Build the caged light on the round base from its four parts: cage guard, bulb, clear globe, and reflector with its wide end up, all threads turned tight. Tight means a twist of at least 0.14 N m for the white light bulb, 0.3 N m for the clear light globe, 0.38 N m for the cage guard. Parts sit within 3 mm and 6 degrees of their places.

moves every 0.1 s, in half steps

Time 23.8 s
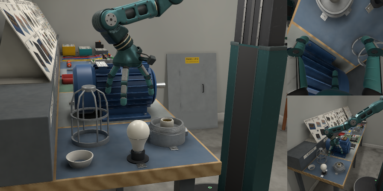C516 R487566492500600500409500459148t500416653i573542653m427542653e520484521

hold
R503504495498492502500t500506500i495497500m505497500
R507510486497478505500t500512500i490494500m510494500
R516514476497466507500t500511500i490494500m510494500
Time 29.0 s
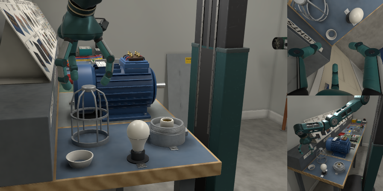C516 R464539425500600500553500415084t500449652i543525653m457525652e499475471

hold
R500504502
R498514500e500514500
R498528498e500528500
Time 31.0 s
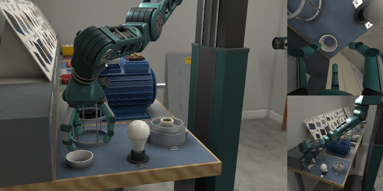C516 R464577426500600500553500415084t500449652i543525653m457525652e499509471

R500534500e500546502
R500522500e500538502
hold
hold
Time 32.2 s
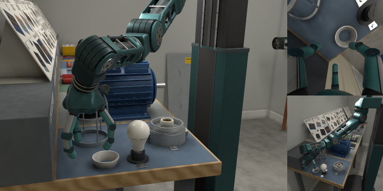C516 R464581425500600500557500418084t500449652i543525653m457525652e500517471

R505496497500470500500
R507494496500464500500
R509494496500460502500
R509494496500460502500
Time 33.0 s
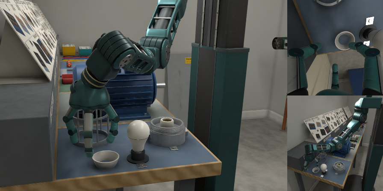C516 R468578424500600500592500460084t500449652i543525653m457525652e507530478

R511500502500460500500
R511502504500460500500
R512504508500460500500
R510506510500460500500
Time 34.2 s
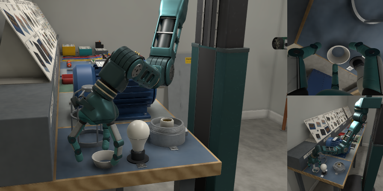C516 R472589430500600500593500537084t500449652i543525653m457525652e512548496

R500512500500494500500
hold
R500502500
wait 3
R502498500t500506500i496497500m504498500
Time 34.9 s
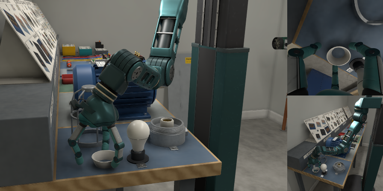C516 R472591430500600500592500538084t500449652i543525653m457525652e512548497

R506498501500498500500t500510500
R506498501t500505500m504498500
R506500501500498500500t500505500i496497500m504498500
R502500500500498500500i496497500m504498500
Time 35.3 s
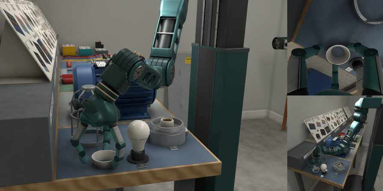C516 R473590430500600500592500539073t500457652i539523653m460523652e513548497

Ri496497500m504498500
Ri498499500m502499500
Rt500502499i497498499m504498499
Rt500504499i495497499m505497499
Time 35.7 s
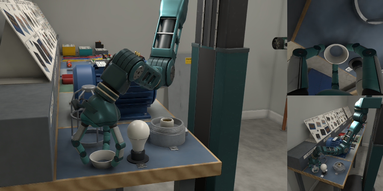C516 R473590430500600500592500540067t500460652i537521653m463521652e513548497

hold
Rt500503500
hold
R500498500500498500500
R500494500
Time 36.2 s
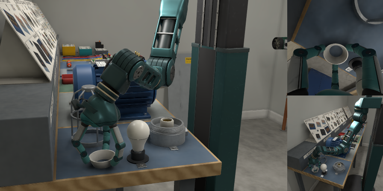C516 R473590430500600500592500540064t500461652i535520652m464521652e513548497

R500484500t500501500i498499500m502499500e500484500
R500472500i499500500m501499500e500470500
R500460500m501500500e500458500
R500454502t500501500e500456498
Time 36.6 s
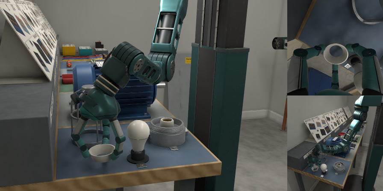C516 R473585430500600500591500541064t500461652i536521652m464521652e513543497

R500442500t500499500e499452496
R500444500i499500500e499454496
R500454500m501500500e500456498
R500460500t500501500e500456500
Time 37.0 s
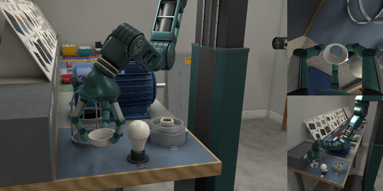C516 R473574430500600500591500541065t500460652i536521652m464521652e512534497

R500458500t500503500i498499500m502499500e500454500
R500454500t500499500i499500500m501500500e500454500
R500454500e500454500
R500454500t500498500e500454500
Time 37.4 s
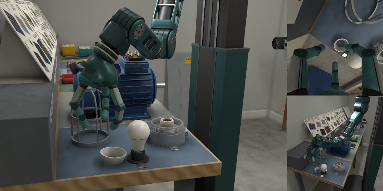C516 R473565430500600500591500541064t500460652i535520652m465520652e512525497

R500454500e500454500
R500456500e500454500
R500454500e500454500
R500452500e500454498
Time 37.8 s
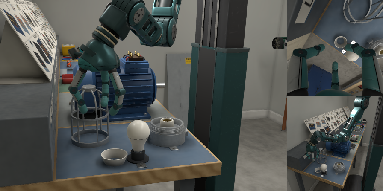C516 R473556430500600500591500541064t500460652i535520652m465520652e512515497

R500456500e500456500
R500458500e500456500
R500456502e500456500
R500456500e500456500
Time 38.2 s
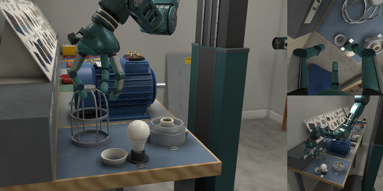C516 R473546430500600500591500541064t500460652i535520652m465520652e512506497

R500464500e500456500
R500474500e500462502
R500486502
hold
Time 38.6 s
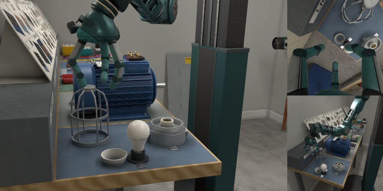C516 R473541430500600500591500541064t500460652i535520652m465520652e513499497

hold
hold
hold
B499500500
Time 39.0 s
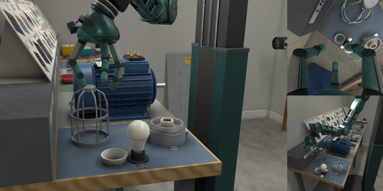C516 R473541430500600500591500541064t500460652i535520652m465520652e513499497

B490500500
B474500500
B458500500
B449500500
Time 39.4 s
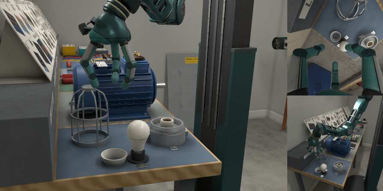C516 R483541434500600500591500541064t500460652i535520652m465520652e521499501

B447500499
B452500499
B464500500
R489506494 B481500500
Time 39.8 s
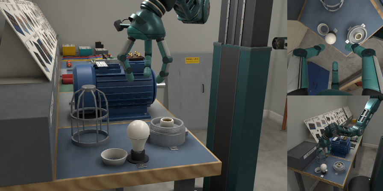C516 R502540443499600500591501541064t500460652i535520652m465520652e538499509

hold
hold
hold
hold
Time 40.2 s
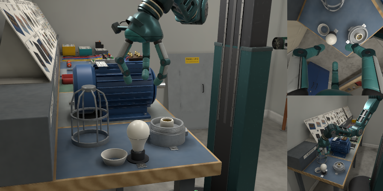C516 R500541442500600500591500540064t500460652i535520652m465520652e540499509

hold
hold
hold
hold
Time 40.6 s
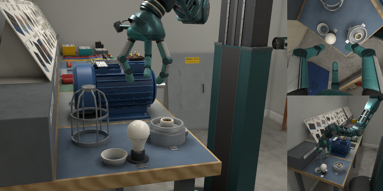C516 R501541442500600500591500540064t500460652i535520652m465520652e540499509

hold
hold
R509512515
R518526527
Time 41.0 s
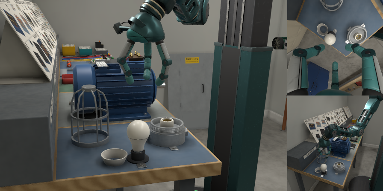C516 R501543444500600500591500540064t500460652i535520652m465520652e540500510

R527544544
R531552551
R537562562500502500500
R540566566
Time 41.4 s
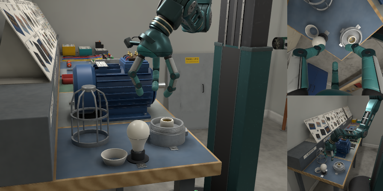C516 R507552453500600500592500540064t500460652i535520652m465520652e545506521

R542568565
R539564562
R533558555
R527548546
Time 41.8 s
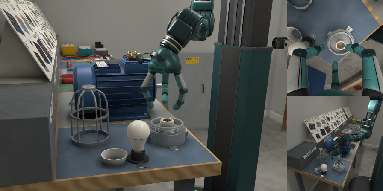C516 R515566467499600500592501540064t500460652i535520652m465520652e551511536

R518532529
R509516516500502500500
R504506507
R503504504
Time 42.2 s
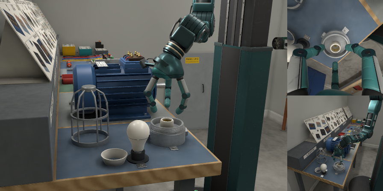C516 R517570470499600500592501539064t500460652i535520652m465520652e553512541

hold
hold
hold
R493490483t500494500i505503500m495503500
R487480464t500490500i509505500m491505500
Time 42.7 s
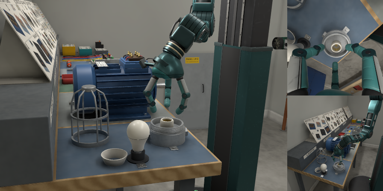C516 R517569468499600500592501539069t500457652i536521653m463521652e552512540

R478468441
R473464426500500502500
R469466418
R472474420500498500500
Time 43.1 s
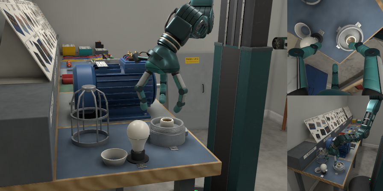C516 R511562454499600500592501539083t500450652i543525652m457525652e548508526

R477484435
R483490454500498498500
R492496479
hold
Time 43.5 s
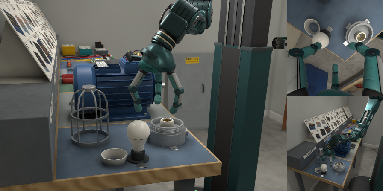C516 R508560445500600500592500540084t500450652i543525652m456525652e544503515

hold
R502500500
hold
B501500500
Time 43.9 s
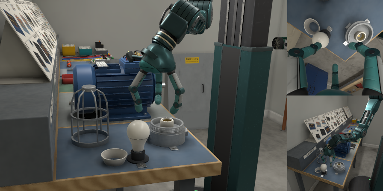C516 R509560445500600500592500540084t500450652i543525652m456525652e545503515

B509500500
B524500500
B541500500
B551500500
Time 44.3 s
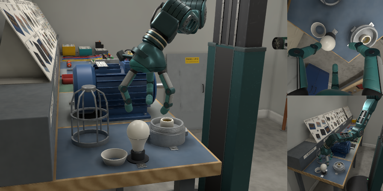C516 R500560441499600500592501540084t500450652i543525652m456525652e537503512

B554500500
B549500500
B537500500
B519500500
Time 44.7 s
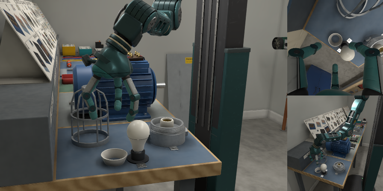C516 R480561433501600500592499540084t500450652i543525652m456525652e519503504

hold
hold
hold
hold
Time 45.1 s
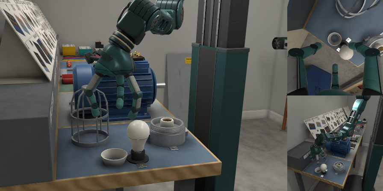C516 R482560434499600500592501540084t500450652i543525652m456525652e518503503

hold
hold
hold
hold
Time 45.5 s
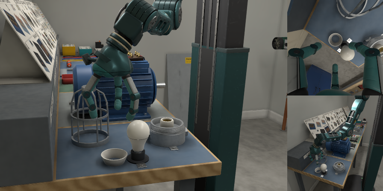C516 R481561433500600500592500540084t500450652i543525652m456525652e518503503

hold
hold
R498520498
R498542500
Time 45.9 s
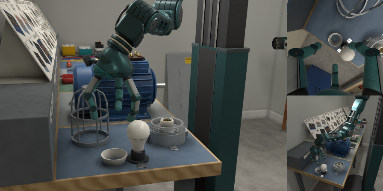C516 R482563433500600500592500540084t500450652i543525652m456525652e518503503

R500562502
R500570502
R502578500
R500580498
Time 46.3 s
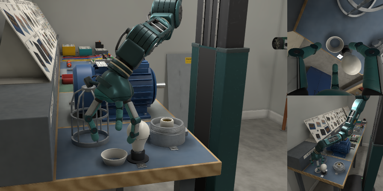C516 R482578433500600500592500540084t500450652i543525652m456525652e517502501

R500574500
R500564500
R500544500
R502522500
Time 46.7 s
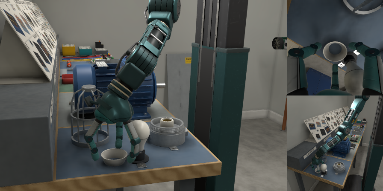C516 R482589433500600500592500540084t500450652i543525652m456525652e515498495

R500510502
hold
hold
R500500498
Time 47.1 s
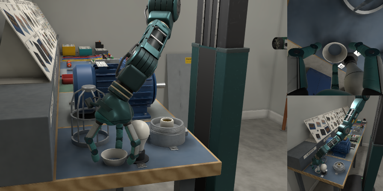C516 R482590433500600500592500540084t500450652i543525652m456525652e515497494

hold
hold
R500500500500498500500t500503500i498499500m502499500
R498500500t500505500i496498500m504498500
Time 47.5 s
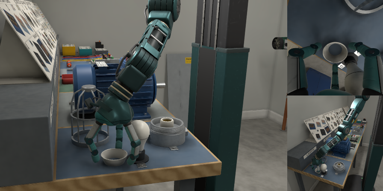C516 R482590433500600500591500541082t500451652i543525652m457525652e515497493

R498500500500498500500t500505500
Rt500505500i496497500m504498500
Rt500505500i496497500m504498500
R500500500500498500500t500505500i496497500m504498500
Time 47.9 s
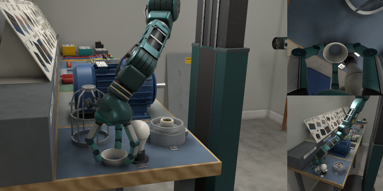C516 R481590433500600500591500541071t500458652i538522653m462522652e514497493

Rt500501500i499500500m501500500
Rt500504499i495497499m505497499
Ri495497499
R498498500
R498490500t500503500
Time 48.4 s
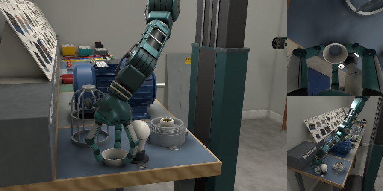C516 R481590433500600500591500542065t500460652i535520652m464521652e514497494

R496476501
R492460500500498500500m504498500
R487446498
R487432496
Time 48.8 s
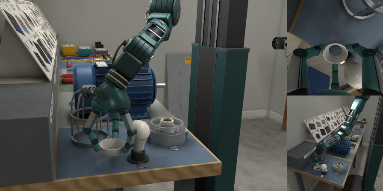C516 R480581433500600500590500543065t500460652i535520652m464521652e515500499

R487426498
R488432513500502500500m503498499
R489442529t500502500i497498500
R495446546502502500500m502499500
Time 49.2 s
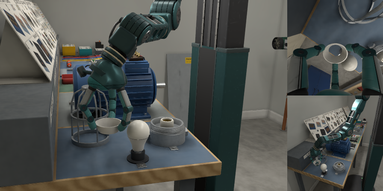C516 R477568436500600499591501542065t500460653i535520652m464521652e516504505

R503448556502502500500i498499500
R519460566t500501500
R536478568m501499500
R550494566i499499500
